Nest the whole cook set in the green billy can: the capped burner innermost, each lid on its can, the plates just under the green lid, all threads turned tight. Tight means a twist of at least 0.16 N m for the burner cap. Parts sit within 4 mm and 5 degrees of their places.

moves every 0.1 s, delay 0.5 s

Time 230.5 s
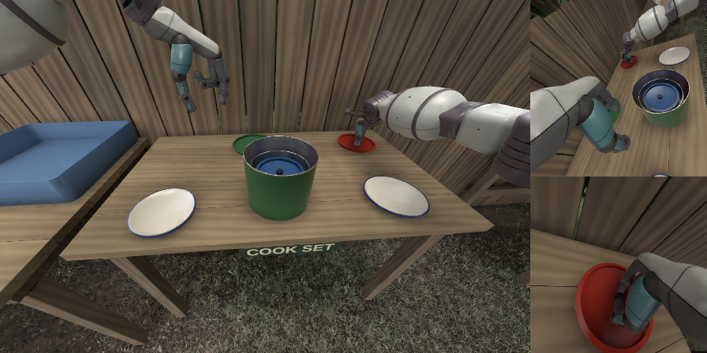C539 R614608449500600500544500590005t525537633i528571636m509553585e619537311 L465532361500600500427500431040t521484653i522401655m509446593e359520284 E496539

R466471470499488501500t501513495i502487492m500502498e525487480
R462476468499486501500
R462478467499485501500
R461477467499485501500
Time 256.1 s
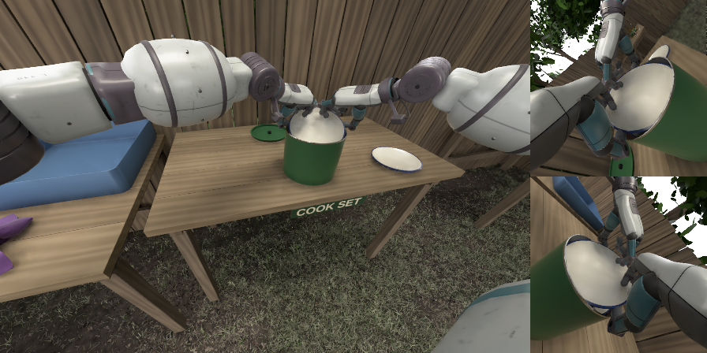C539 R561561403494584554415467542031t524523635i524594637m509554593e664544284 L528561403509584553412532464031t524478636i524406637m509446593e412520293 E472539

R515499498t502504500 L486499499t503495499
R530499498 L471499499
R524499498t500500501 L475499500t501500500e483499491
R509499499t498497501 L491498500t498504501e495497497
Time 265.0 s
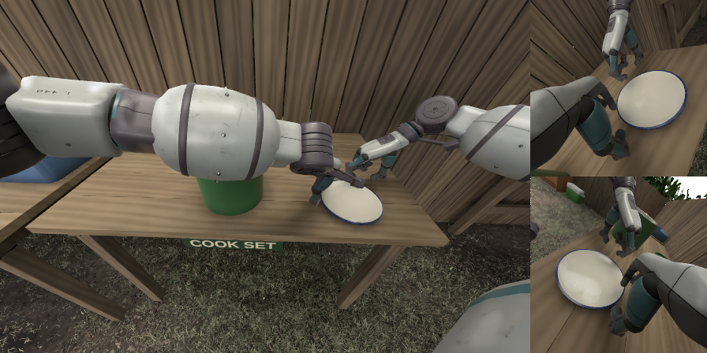C539 R583597367492600501400491504031t524523636i524594638m509554593e668551272 L544597347504600508446509416031t524477636i524406637m509446593e417517295 E472539

hold
L499500499
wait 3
R502508501 L504508496e500518503
R503516501 L507517493499499499500e499535505
R500521500 L507522496e499544505
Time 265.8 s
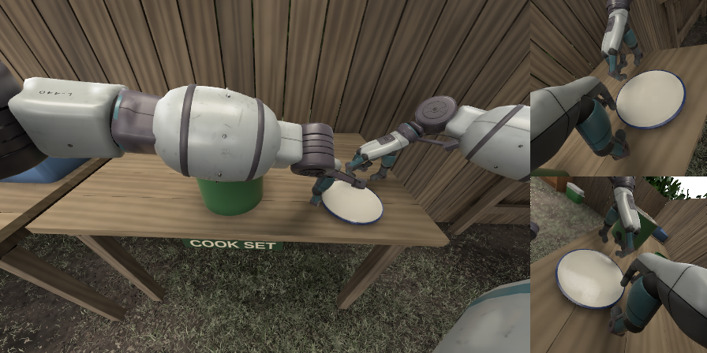C539 R583597367492600501400492504031t524523636i524594638m509554593e668550272 L544597346504600508446509416031t524477636i524406637m509446593e417517295 E472539

R497520498 L506521501500500500500e501542504
R496514498 L505515502e501533502
R497509498 L503510500e502524501
R499504499 L501504500e500512500
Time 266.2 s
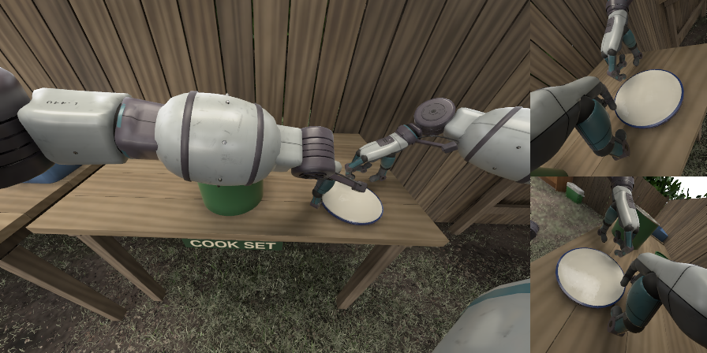C539 R583600367492600501400492504031t524523636i524594638m509554593e668551272 L546600345505600507446508416031t524477636i524406637m509446593e417524296 E472539

hold
hold
hold
R497501498 L503501502e503507501
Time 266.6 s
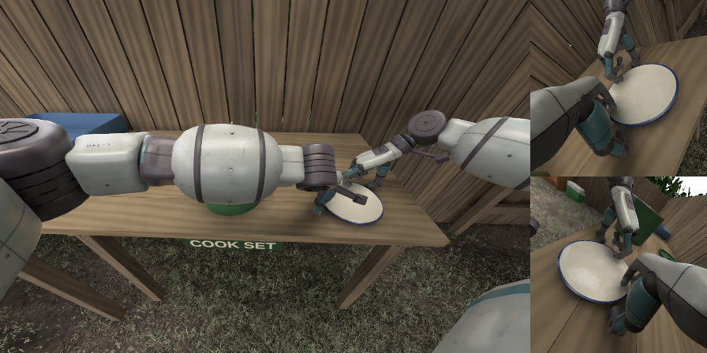C539 R582607367492600501400492504031t524523636i524594638m509554593e668551272 L548607345505600507446508416031t524477636i524406637m509446593e417539297 E472539

R494501497i500499500 L506501503e506513502
R493501497 L507501503e507514502
R494501497 L506500503e505514501
Ri500501500 Le502511500
R498499499 L502499501
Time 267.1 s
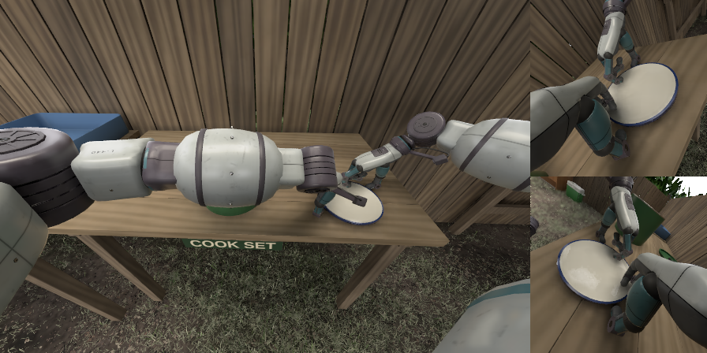C539 R582607367491600501400491504031t524523636i524594638m509554593e668551272 L548607345505600507446509416031t524477636i524406637m509446593e417541297 E472539

R498493499500500501500t502501499 L502492501501500500500e501507500
R498485499501500501500 L502485500502500501500e502511500
R499479499504500502500t503502498 L501479499504500502500t502498499e503502501
R499477498506500503500 L502476499506500503500
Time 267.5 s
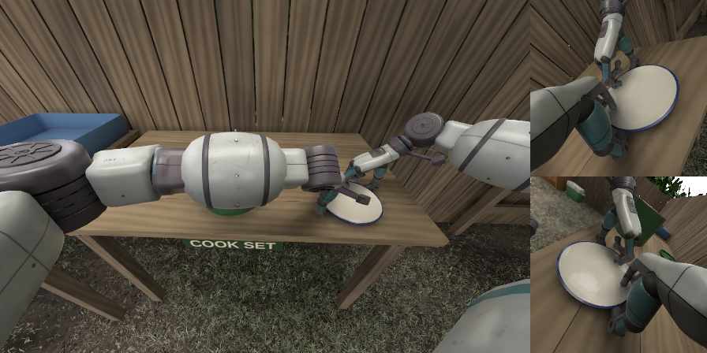C539 R580607365492600501400491504032t522521636i524593637m509554593e668551272 L550607346505600507446508416032t523479636i524406637m509446593e419546298 E472539

R499481498505500503500 L502480499505499503500t502497499
R499488499504500502500t503503499 L502487500503499503500t502497499
R498494500 L502493501502500502500t503497499
R498496499 L502496501
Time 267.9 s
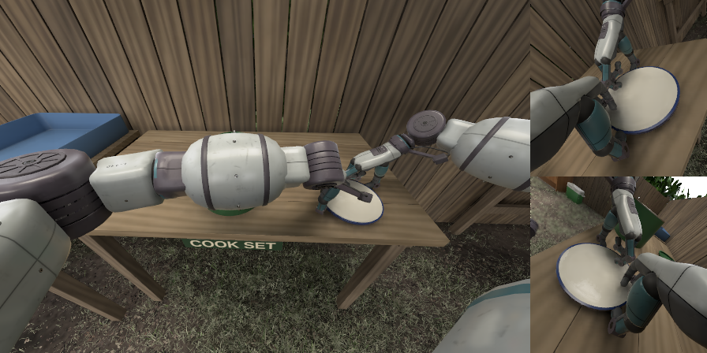C539 R579603365490599502401490504033t522521636i524594637m509554593e668551270 L550603346504600509446510416033t522479636i524406637m509446593e419549297 E472539

R498497499t502503499 L502497500
Lt503496498
R498498499501501500500
L502498500
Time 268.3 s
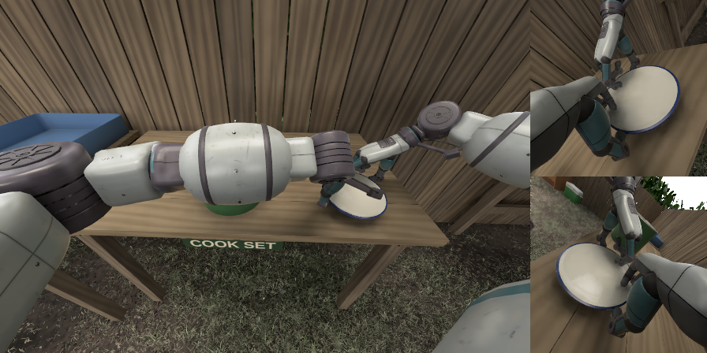C539 R580596365486599509401486502032t523521636i524594637m509554593e669553267 L550596347500599515446513417032t523479636i524406637m509446593e420544298 E472539

Rt502504498i499501501
Rt503504498
R497499498 L501498501
R490494499e499494505 L495492501501499500500
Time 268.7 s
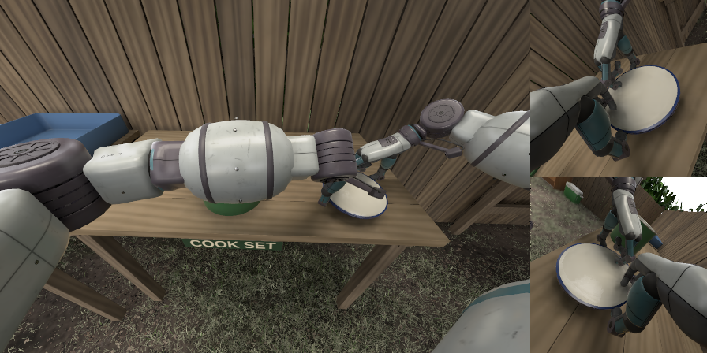C539 R580596365486599509401486502032t523521636i524594637m509554593e669553267 L550596347500599516445513417032t523478636i524406637m509446593e420544298 E472539

R481487500 L488485502t503496498
R472479501501500500500 L478478504501499500500
R466474502502501500500i500499500 L471474505501500501500
R464472502502501501500i500499499 L468471504501500501500e473479488
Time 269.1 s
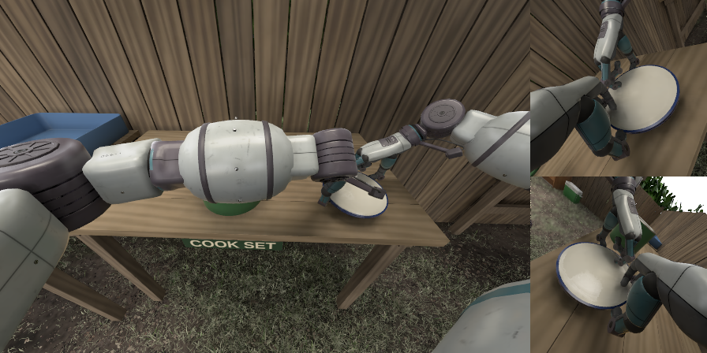C539 R580595365486599510401486502032t523522636i524594638m509554593e669554267 L550596347500599516445513417032t523478636i524406637m509446593e420544298 E472539

R464472502 L468471504501499501500e474478487
R464471502502500501500t503504499 L469471504502499501500e474482486
R463471503 L469471504e475482485
R463472503502501501500 L468471504501499500500e475483484
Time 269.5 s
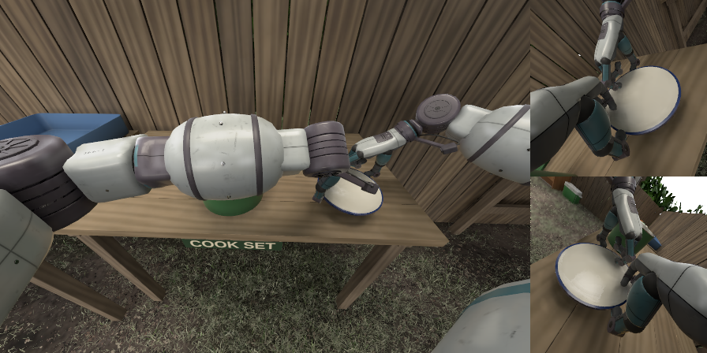C539 R571590366486598511401485502032t524522636i524595638m509554593e668551273 L542590348499598518446515417032t523478636i524406637m509446593e412540295 E472539

R463472503502501501500 L468470505501499501500e475482483
R464472502502501501500 L468471505501500501500e478483483
R464472502502500501500t502504499 L468471504501500501500t503495497e478484482
R463473502502500501500 L467472504502499501500e478485481
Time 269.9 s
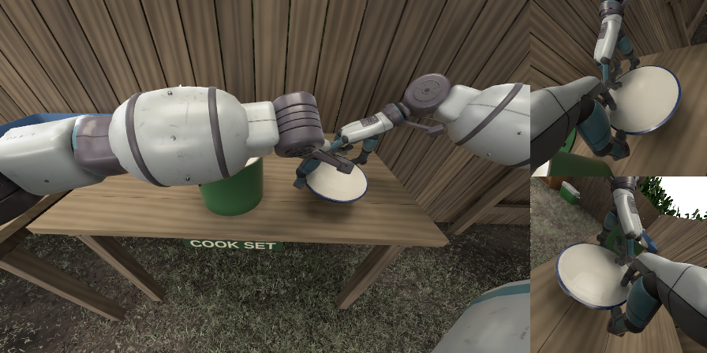C539 R557578368485598513401484501031t524522636i524594637m509554593e664546283 L528578350498598521445516418032t523478636i524406637m509446593e400532288 E472539

R462475503502501502500 L466474504
R460478503502501502500 L464477505501499500500t503496498
R458481503502501501500 L463480505502500501500
R457483503502500501500 L461483505502500501500e478494477
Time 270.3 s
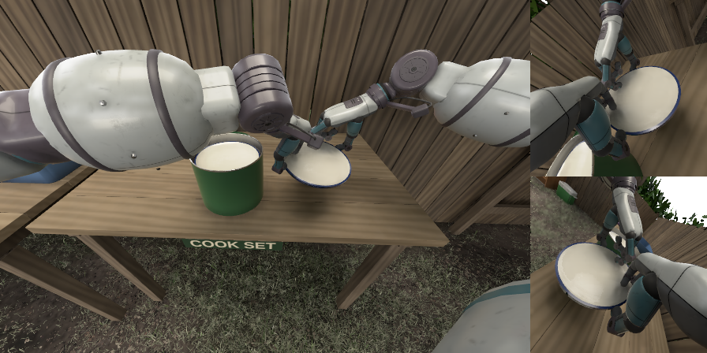C539 R542566370484597515401483502031t524522636i524594637m509554593e659539294 L513566352497597522445517418032t524478636i524406637m509446593e389526281 E472539

R457485503503500501500 L461485505502499501500t503497499e478493476
R457486503503501501500t503504499 L460485505502499501500
R457487503502501502500 L460486505
R456487504502501502500e474485525 L460486505502499501500
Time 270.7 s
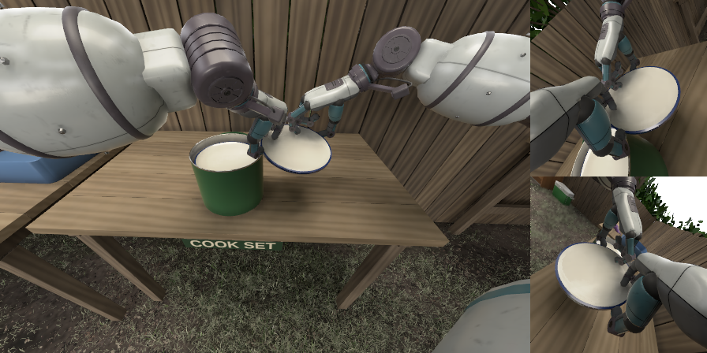C539 R527556372482597518402481501031t523522636i524594637m509554593e652532305 L497556354496597525445518419031t524477635i524406637m509446593e378523271 E472539

R456489504503501501500 L460489505502499501500
R456492503503500501500 L460492505502500501500
R459495503503500502500 L462495504502500501500e484502477
R468499502 L471499503t502497499
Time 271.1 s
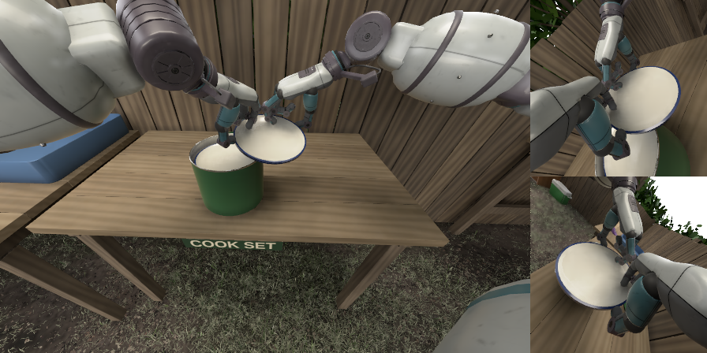C539 R509550374481596521402480500031t524522636i524594637m509554593e642523316 L480550356494596528444520419031t524477635i524406637m509446593e369522261 E472539

R479502501 L482502502
R489503500 L492503502
R494502500 L497502502
R496500500 L500500501501499500500t501497499
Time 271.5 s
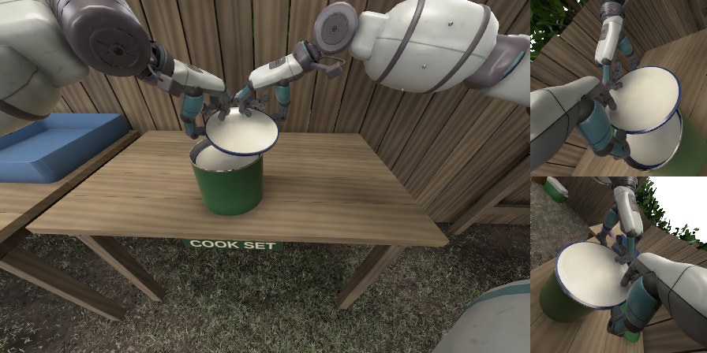C539 R491546376479595523402479500032t524522636i524594637m509554593e630517325 L462546358492595531444521420031t524478635i524406637m509446593e361523250 E472539

Rt501504499 L501499500
L501499499
L501499500500500500500
R499500499 L502499500
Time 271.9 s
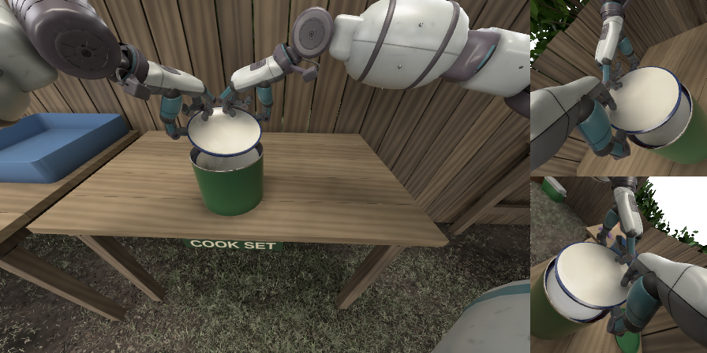C539 R483548377478595525402478500031t524522636i524594637m509554593e626515328 L454548359492595531444522420031t525478636i524406637m509446593e359525247 E472539

hold
R499501499 L502500500
R499506497502501501500 L503506499501500501500
R499514497503501501500 L503514499502500501500
